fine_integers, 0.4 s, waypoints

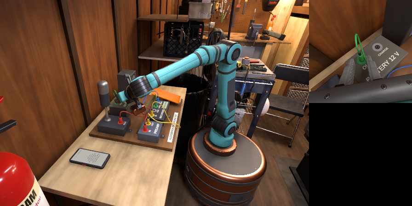R 512 623 122, 79 -9 -60, -12 -99 0, 28. Camera -136 1185 596, 51 -70 -51, -80 -60 2
51166,62287,12249,27613,-1638,13731,2798

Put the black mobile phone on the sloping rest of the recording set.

43056,67124,22756,28597,-701,9961,2798
